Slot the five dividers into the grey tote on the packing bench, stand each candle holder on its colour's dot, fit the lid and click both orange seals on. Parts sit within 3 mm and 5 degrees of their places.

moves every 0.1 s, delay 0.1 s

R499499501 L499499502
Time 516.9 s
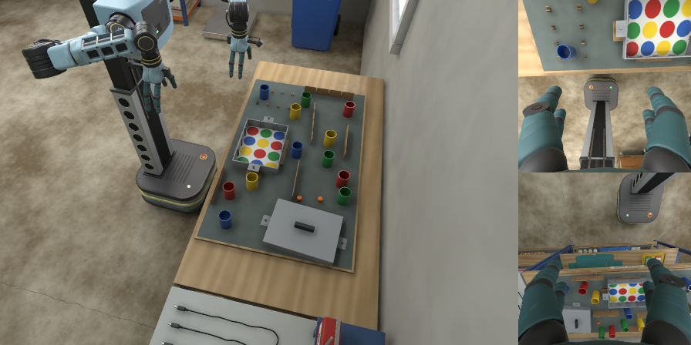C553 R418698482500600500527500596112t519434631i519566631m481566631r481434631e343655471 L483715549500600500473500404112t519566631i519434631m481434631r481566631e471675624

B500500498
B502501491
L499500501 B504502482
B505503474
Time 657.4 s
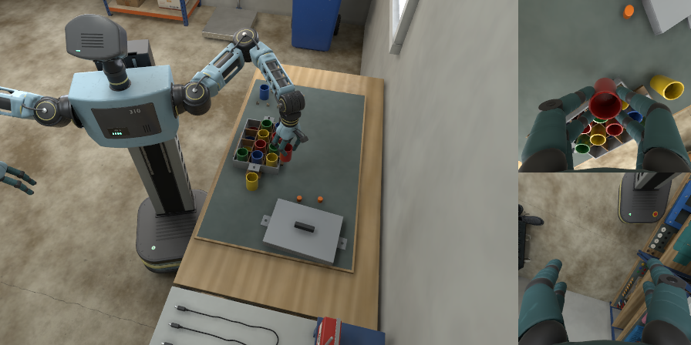C553 R306725404500600500599500516112t519434631i519566631m481566631r481434631e265682466 L527746467499600500420499440027t519523631i519479631m481480630r481522631e490682533

L499499500 B507493520
B511489533
B514484545
B518481555
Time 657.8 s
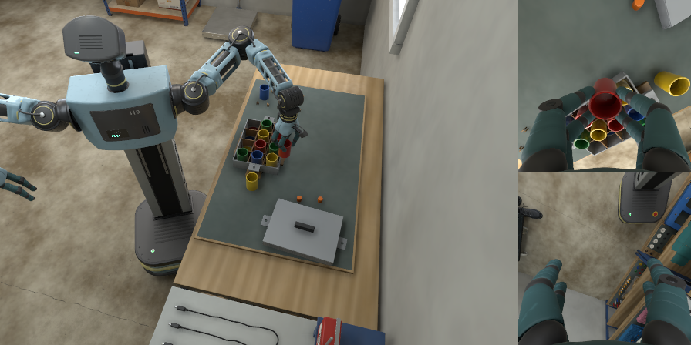C553 R311725392500600500597500524112t519434631i519566631m481566631r481434631e264682451 L526747475499600500426499433027t519523631i519479631m481480630r481522631e482682537

B521478564
B524476570
B525474575
B526474577
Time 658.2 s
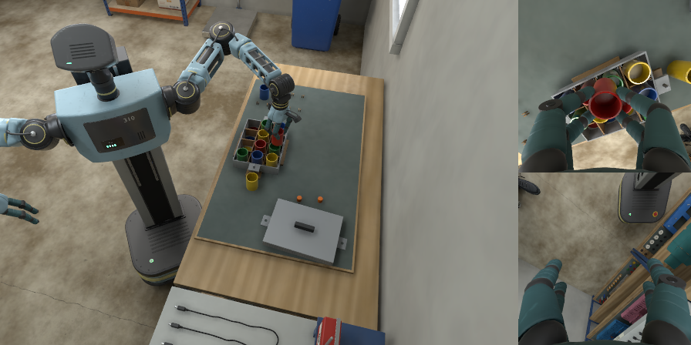C553 R325725367500600500590500544112t519434631i519566631m481566631r481434631e266682415 L517746492500600500441499419027t519523631i519479631m481480630r481522631e463682544

B526474577
B526475575
B524476571
B522478564
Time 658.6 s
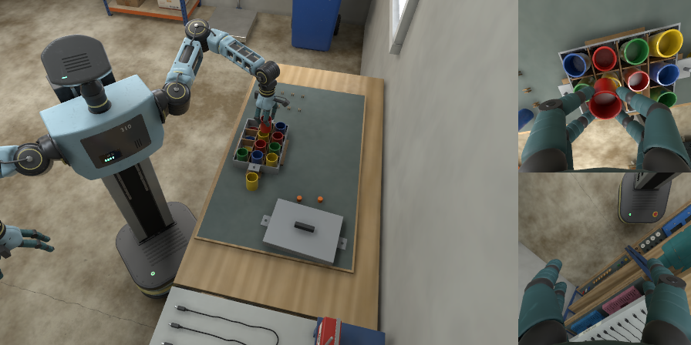C553 R343726346500600500579500561112t519434631i519566631m481566631r481434631e275682385 L507746506500600500459499409027t519523631i519479631m481480630r481522631e446682547

B518481556
B515484546
B511488535
B507492522
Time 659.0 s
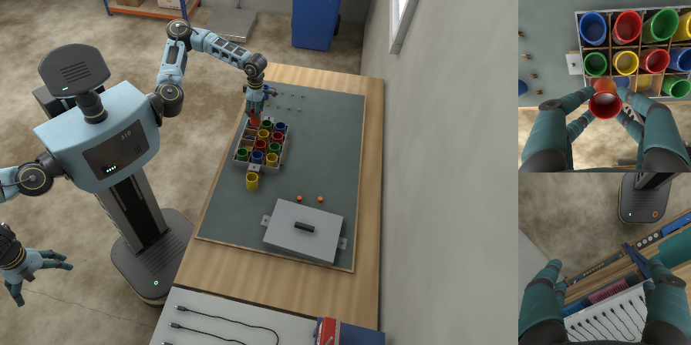C553 R361726331500600500568500573112t519434631i519566631m481566631r481434631e290682354 L496746517500600500475500403027t519523631i519479631m481480630r481522631e426682546

B503497510
hold
hold
hold
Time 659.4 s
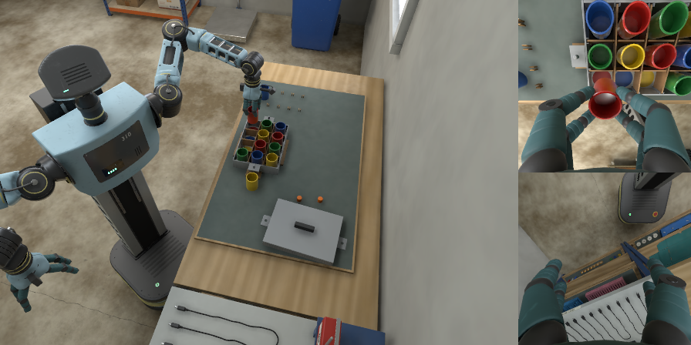C553 R364726330500600500567500575112t519434631i519566631m481566631r481434631e292682352 L495746518500600500476499403027t519523631i519479631m481480630r481522631e425682546

hold
hold
L499509503
L498520506500499500500
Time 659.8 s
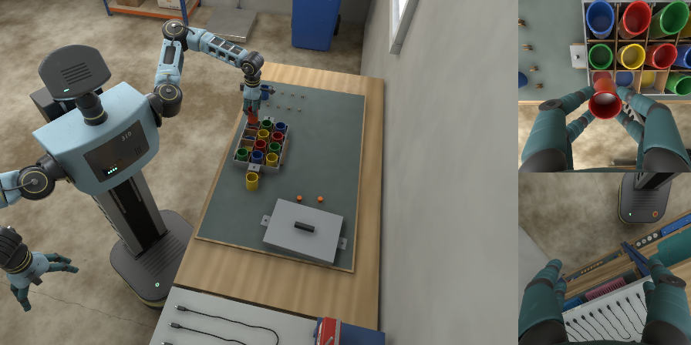C553 R363726330500600500567500574112t519434631i519566631m481566631r481434631e291682352 L495747518500600500476499403027t519523631i519479631m481480630r481522631e425682546

L498532506
L499535503
L499526501
hold
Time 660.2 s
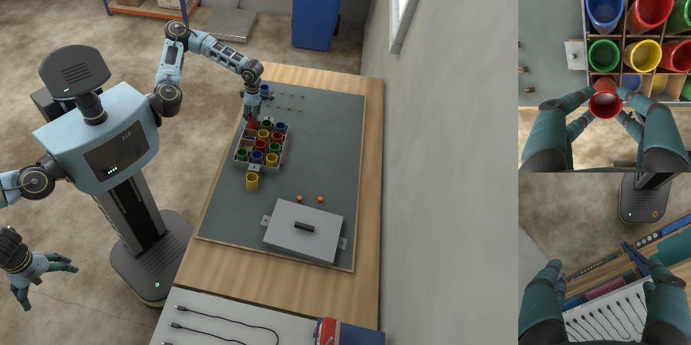C553 R364725330500600500567500574112t519434631i519566631m481566631r481434631e291682352 L495758520499600499477499403027t519523631i519479631m481480630r481522631e426683546

hold
hold
hold
L501508500t500491497i499516494m499514495r499484495
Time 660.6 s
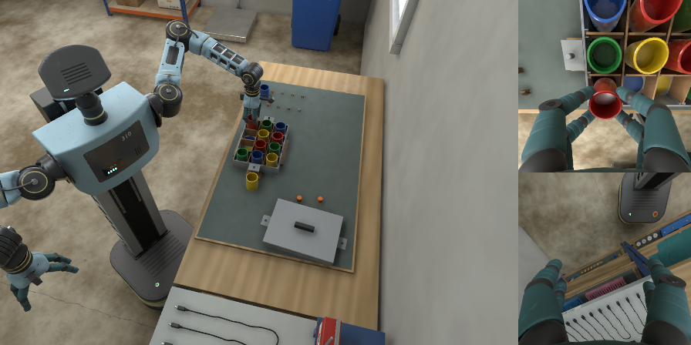C553 R363725330500600500567500574112t519434631i519566631m481566631r481434631e291682352 L494759520499600500477499403027t519523631i519479631m481480630r481522631e426683546

L502516500
L502516500
L501511500t500493499i499512496m499511497r499488497
Lt500498500i500504499m500504499r500496499
